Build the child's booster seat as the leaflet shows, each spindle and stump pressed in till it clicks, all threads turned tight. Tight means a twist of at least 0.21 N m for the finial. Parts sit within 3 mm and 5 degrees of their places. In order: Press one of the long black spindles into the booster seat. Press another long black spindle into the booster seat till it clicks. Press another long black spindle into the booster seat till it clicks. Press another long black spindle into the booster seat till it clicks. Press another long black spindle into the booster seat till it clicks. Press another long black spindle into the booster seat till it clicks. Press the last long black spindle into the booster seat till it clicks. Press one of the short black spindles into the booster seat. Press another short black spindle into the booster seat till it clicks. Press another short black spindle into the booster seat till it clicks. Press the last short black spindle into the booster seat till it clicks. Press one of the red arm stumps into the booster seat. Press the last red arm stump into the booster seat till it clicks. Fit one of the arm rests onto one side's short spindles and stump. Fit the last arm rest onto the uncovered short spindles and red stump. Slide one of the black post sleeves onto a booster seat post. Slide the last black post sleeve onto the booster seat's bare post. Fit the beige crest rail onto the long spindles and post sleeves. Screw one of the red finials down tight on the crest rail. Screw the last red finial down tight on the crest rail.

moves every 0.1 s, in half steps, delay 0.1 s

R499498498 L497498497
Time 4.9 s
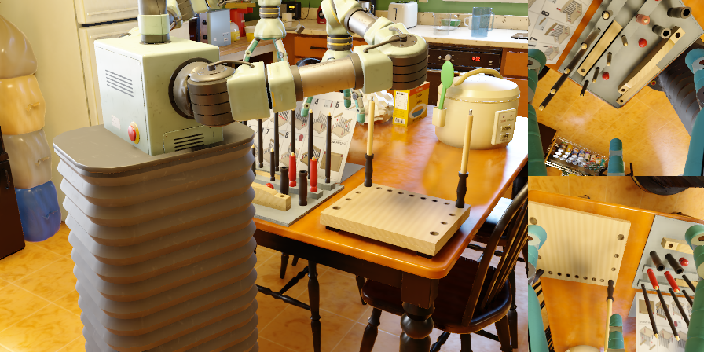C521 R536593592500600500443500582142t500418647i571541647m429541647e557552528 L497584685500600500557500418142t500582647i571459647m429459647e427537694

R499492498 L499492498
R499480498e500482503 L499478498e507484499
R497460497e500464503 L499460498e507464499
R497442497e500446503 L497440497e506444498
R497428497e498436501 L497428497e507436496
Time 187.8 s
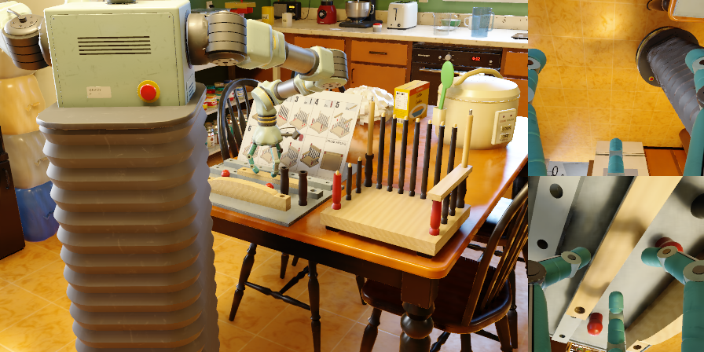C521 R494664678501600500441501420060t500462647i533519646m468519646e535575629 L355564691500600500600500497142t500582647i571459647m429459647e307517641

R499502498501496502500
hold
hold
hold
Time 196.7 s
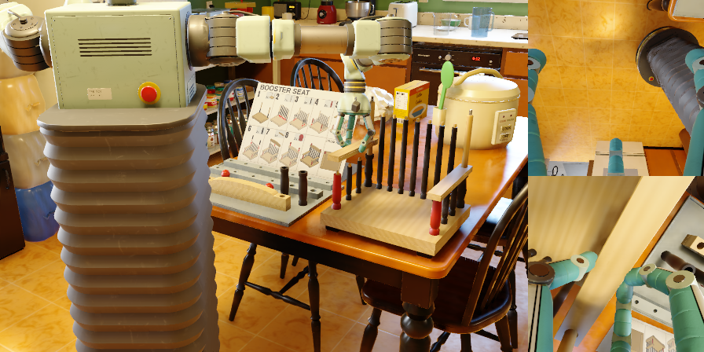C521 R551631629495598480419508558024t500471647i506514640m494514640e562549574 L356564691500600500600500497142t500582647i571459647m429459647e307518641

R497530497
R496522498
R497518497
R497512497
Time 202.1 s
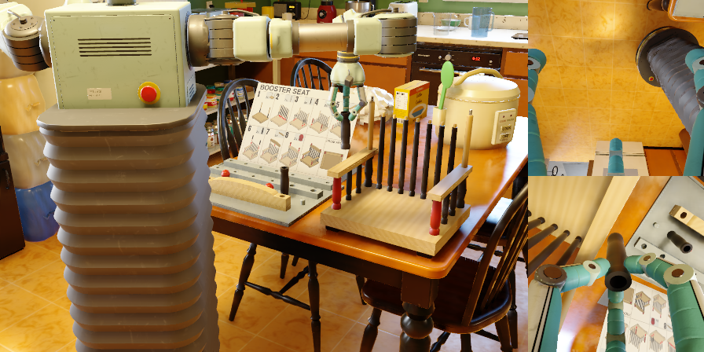C521 R553604631500600500419500559020t500484645i517509645m484509646e561544561 L356564691500600500600500497142t500582647i571459647m429459647e307518641

R634414458t500525485i466484473m534482472
R634416458
R633416456
R634416458
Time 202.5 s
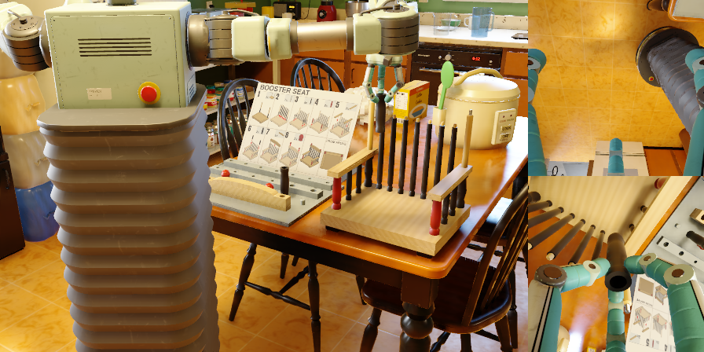C521 R573592625500600500419500559020t500484645i516509645m484509646e560542556 L356564691500600500600500497142t500582647i571459647m429459647e307518641

R634416458
R633418459
R627424461e506494563
R598444467e505500559
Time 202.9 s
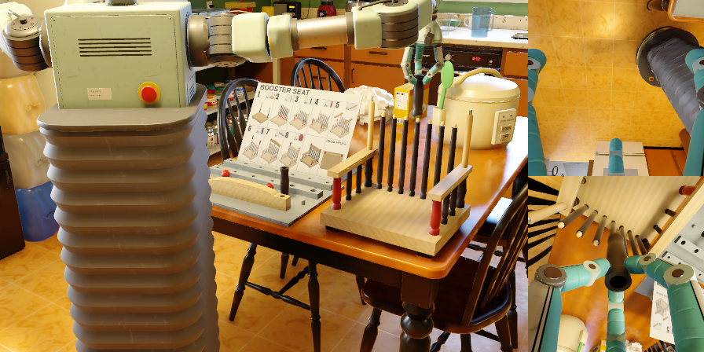C521 R598577618500600501419500559020t500484645i516509645m484509646e561537561 L356564691500600500600500497142t500582647i571459647m429459647e307518641

R563466478e503506547
R535482486e501504533
R524486491e500506528
R521488490t500524486i465484474
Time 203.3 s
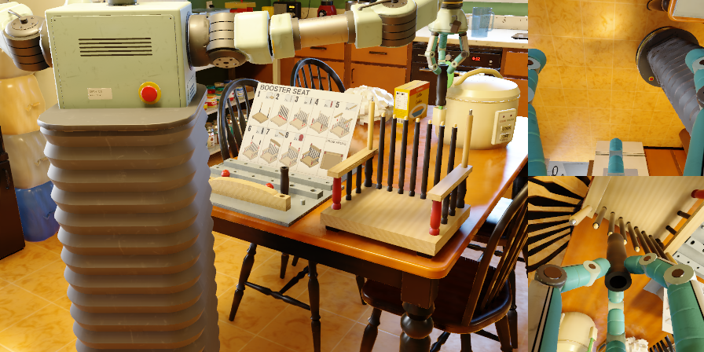C521 R607573615500600501419500559020t500484645i516509645m484509646e561538566 L356564691500600500600500497142t500582647i571459647m429459647e307518641

R519488489
R519490489
R519490489
R518492490
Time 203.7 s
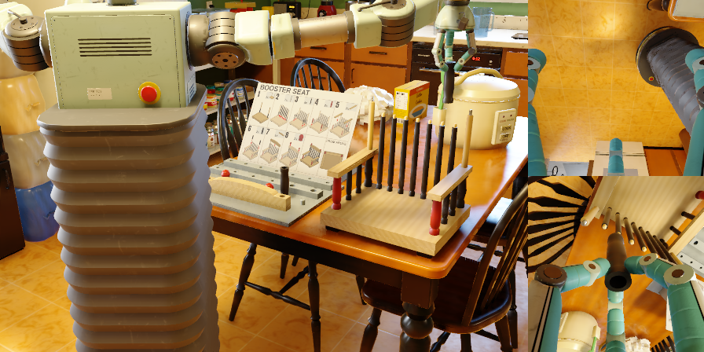C521 R611572614500600500419500559020t500484645i516509645m484509646e561538570 L355564691500600500600500497142t500582647i571459647m429459647e307518641

R519498489
R521504490
R515506493
R508504494i465484473m535483471
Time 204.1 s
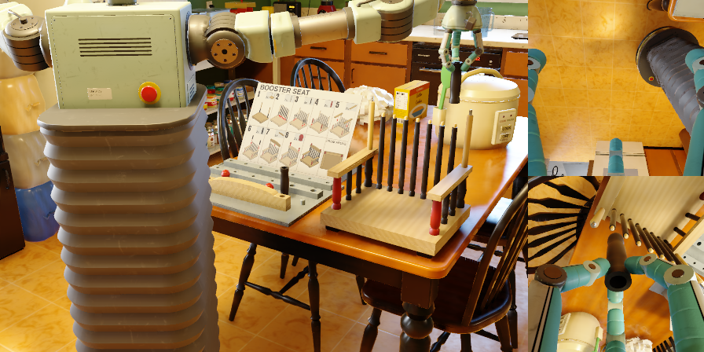C521 R615572613500600500419500559020t500484645i516509645m484509646e561536573 L356564691500600500600500497142t500582647i571459647m429459647e307518641

hold
hold
hold
hold
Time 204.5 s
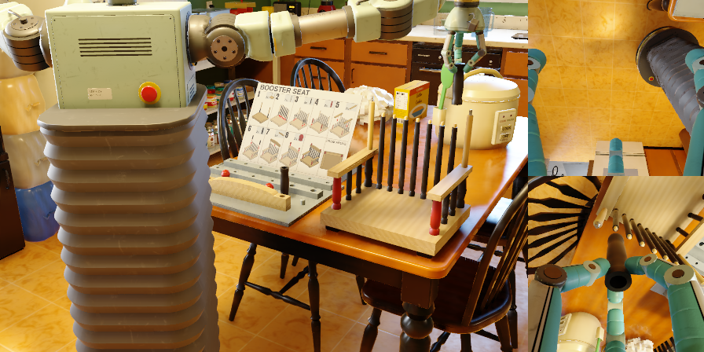C521 R616573613500600500419500559020t500484645i516510645m483508646e561535574 L356564691500600500600500497142t500582647i571459647m429459647e307518641

hold
Ri467481473m537486472 B498497500
B492489500
Ri468479473m538487471 B486479500
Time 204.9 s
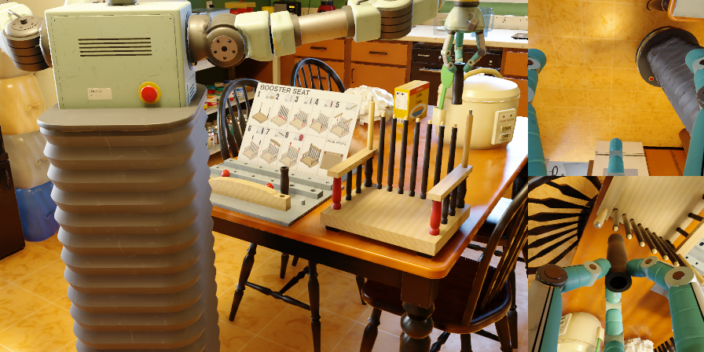C521 R616572613501600500419501559019t500485645i514512645m482506645e562535573 L356565691500600500600500497142t500582647i571459647m429459647e309518640

B484476500
B488482500
Rt500522487m538488471
hold
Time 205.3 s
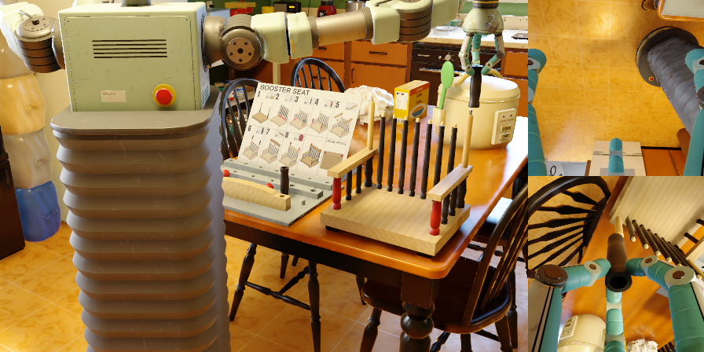C521 R626574605500600501419499559019t500485645i515512645m483507645e569535568 L366563684499600501600501497142t500582647i571459647m429459647e315518635

hold
hold
Ri468479473m538488471
hold
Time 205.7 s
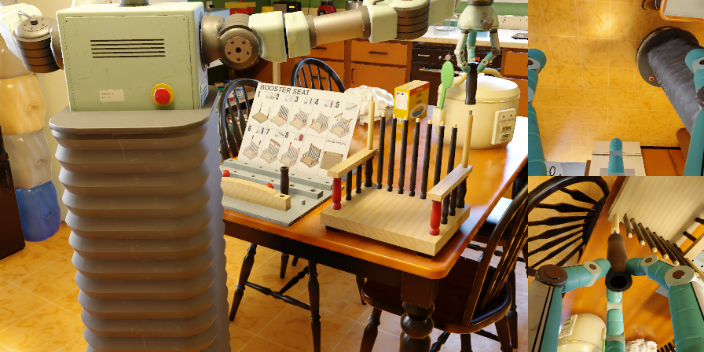C521 R622571609501600500419501559019t500485645i515511645m483508645e569535568 L362565687501600499600499498142t500582647i571459647m429459647e315518635

hold
hold
Ri463483472m534485473
Ri460486470m531482474
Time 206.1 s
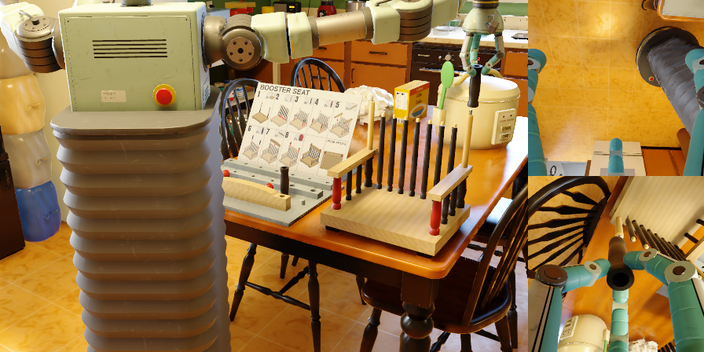C521 R625573606500600500419500559020t500486644i522502645m491515643e569535568 L365564685500600500600500497142t500582647i571459647m429459647e315518635

Rt500517490i458496473m525473476
Ri469510485m518463476
Rt500512492i479507492m512463481
R499502493500500497500t500507496i484510496m506465487
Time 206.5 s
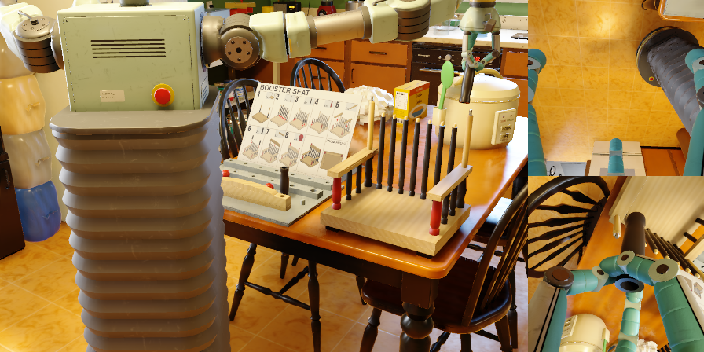C521 R624572608501600500419501559013t500495640i509487635m501522640e569535568 L363564686500600500600500497142t500582647i571459647m429459647e315518635

R500504494500500494500t500504497i486513498m502468491
R499502496501500492500t500501499i488516500m500473493e501520486
R497502497501500492500t500490507i504515510m491502507
R496500498499500490500m491502507
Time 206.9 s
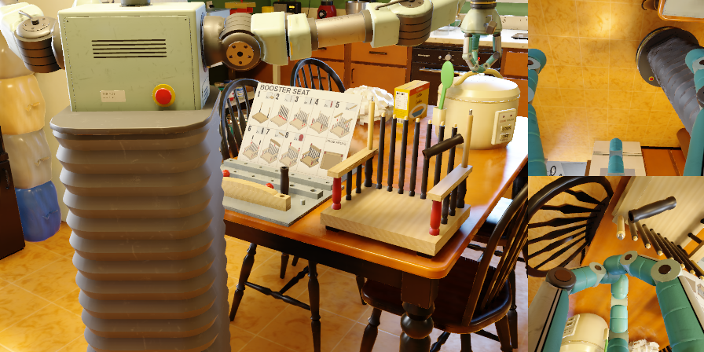C521 R625573607504600500419503559002t500495641i511492640m495506642e569537566 L364564685500600500600500497142t500582647i571459647m429459647e315518635

R496502498501500492500i502513507m493501505
Ri500507502
hold
Rt500499501m499500500
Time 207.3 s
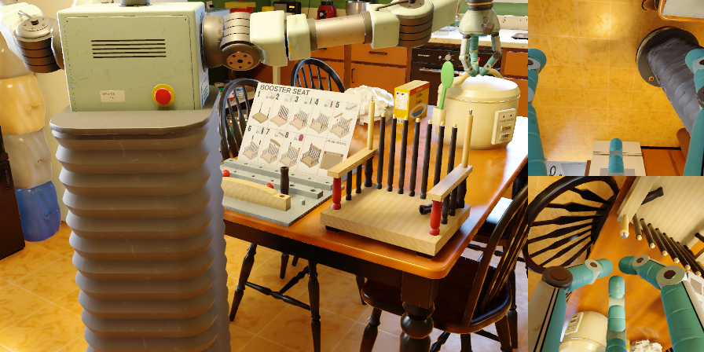C521 R625574608508600501420506559011t500487646i512506647m489507646e569538564 L364564685500600500600500497142t500582647i571459647m429459647e315518635

R496498495i500501500
hold
hold
hold
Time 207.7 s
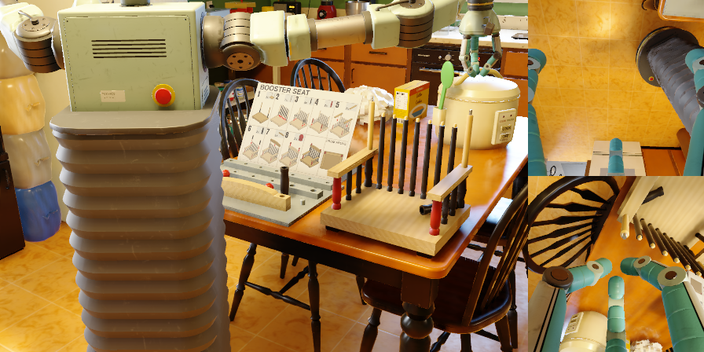C521 R625574607508600501420506559012t500486647i512507647m488507646e569538564 L364564685500600500600500497142t500582647i571459647m429459647e315518635

hold
hold
hold
hold
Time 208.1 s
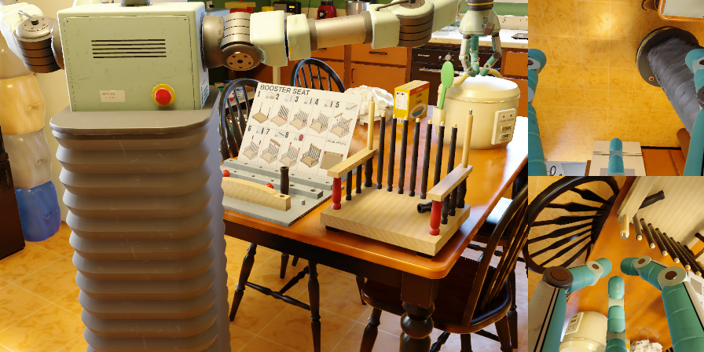C521 R625574607508600501420506559012t500486647i512507647m488507646e569538564 L364564685500600500600500497142t500582647i571459647m429459647e315518635

hold
hold
hold
R488508495t500498500i501501500m499500500
R479520494499502498500t500490500i508505500m492505500
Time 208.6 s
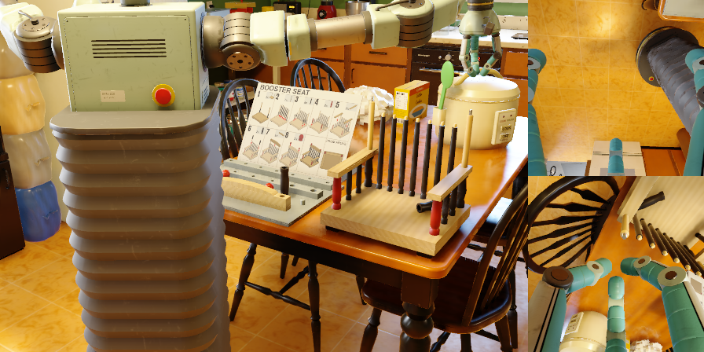C521 R625574607508600501420506559012t500486647i512507647m488507646e569538564 L364564685500600500600500497142t500582647i571459647m429459647e315518635

R471530490497502500500t500485500i513508500m487508500
R458548488497502500500
R445568484496502501500i507504500m493504500e492490438
R428592482494504502500
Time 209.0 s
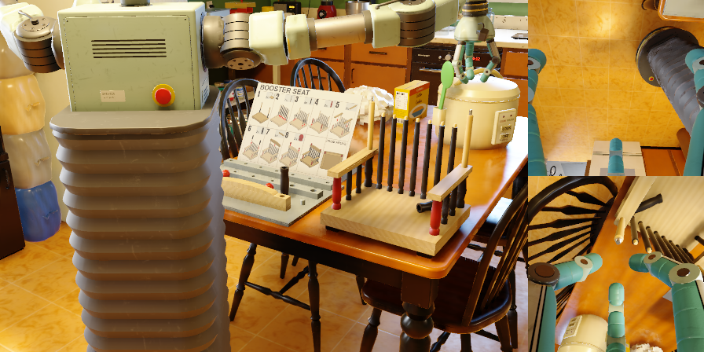C521 R622578607508600499420507560037t500473647i523513647m478513646e569537558 L364564685500600500600500497142t500582647i571459647m429459647e315518635

R417612479491506502500
R411624481491506502500
R412632480491506502500
R418638480491506502500
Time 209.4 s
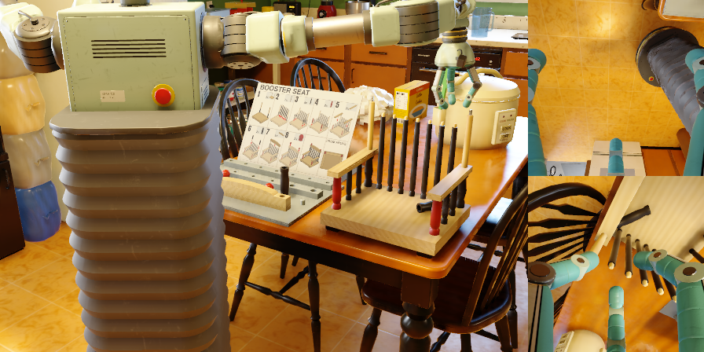C521 R610595604508600494421510561042t500471647i525515647m475515646e568536547 L364564685500600500600500497142t500582647i571459647m429459647e315518635

R425642482491508502500
R435644484493508501500
R443648488493506501500e510534533
R454648489493506501500e512540545
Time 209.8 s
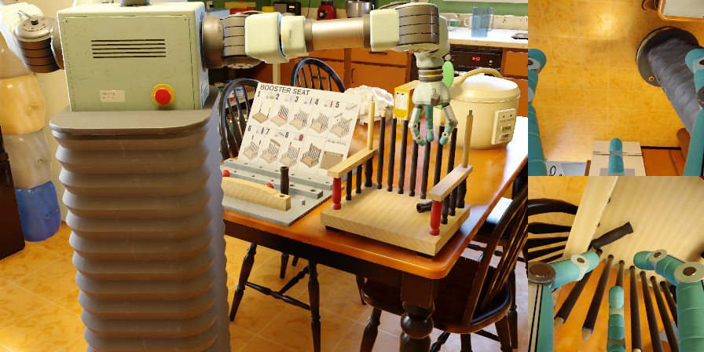C521 R597619601507599489424513563042t500471647i525515647m475515646e567539545 L364564685500600500600500497142t500582647i571459647m429459647e316518635

R465642493491504502500
R479624494494504502500
R489598496496504501500
R495566497
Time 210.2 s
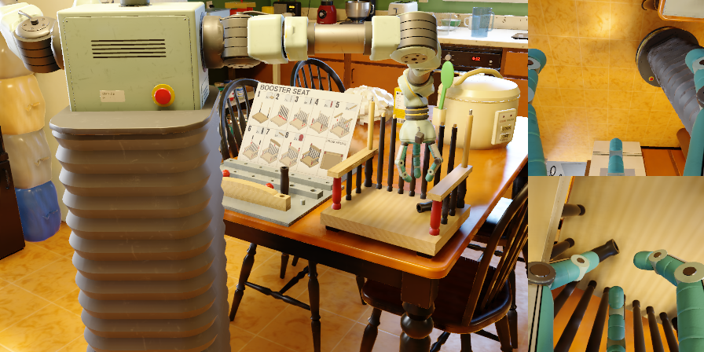C521 R591643600506599484425515565042t500471647i525515647m475515646e569546554 L364564685500600500600500497142t500582647i571459647m429459647e316518635

hold
R497510497
hold
hold
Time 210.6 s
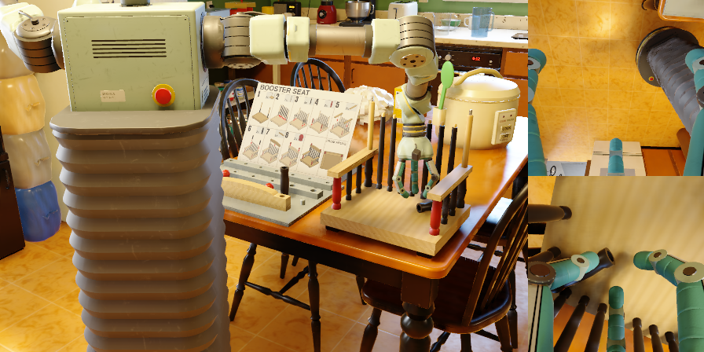C521 R591652600505598483426515566042t500471647i525515647m475515646e570548559 L364564685500600500600500497142t500582647i571459647m429459647e315518635

hold
R502516496
R505532493
R505544490
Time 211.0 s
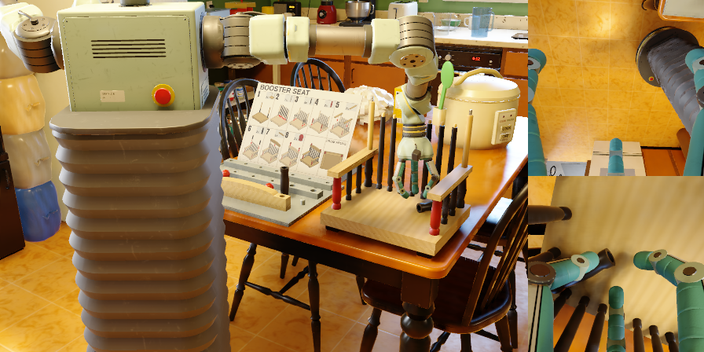C521 R591652600506598483426515566042t500471647i525515647m475515646e570548559 L364564685500600500600500497142t500582647i571459647m429459647e316518635

R505542490
R501532492
R499522493t500505500i496498500m503498500
R498512494t500506500i496497500m504497500
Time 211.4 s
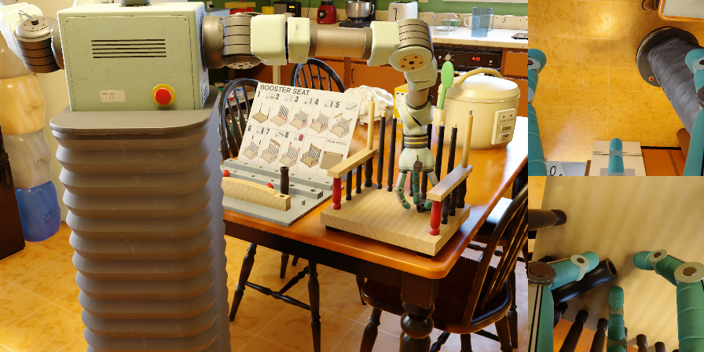C521 R592660599505598483426515566042t500471647i525515647m475515646e570550563 L364564685500600500600500497142t500582647i571459647m429459647e316518635

R499506496i496497500
Ri499499500m501500500
Rt500504498i495497498m504498498
Rt500504498
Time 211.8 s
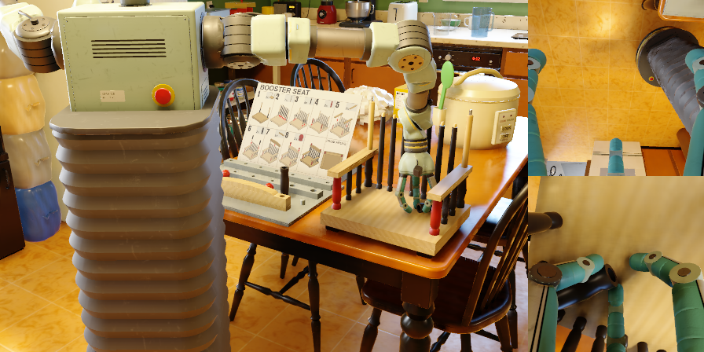C521 R592662598505598483426515566032t500477647i521512647m479512646e570551565 L364564685500600500600500497142t500582647i571459647m429459647e315518635

hold
hold
R496496498t500502500m503497500
R490484495
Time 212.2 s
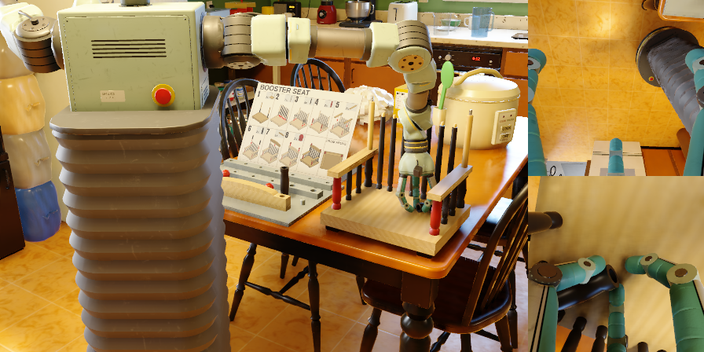C521 R592662598506598483426515566027t500479646i517510645m480513646e570551565 L364564685500600500600500497142t500582647i571459647m429459647e315518635

R484472493
R477452491
R470438489
R473420489t500503499
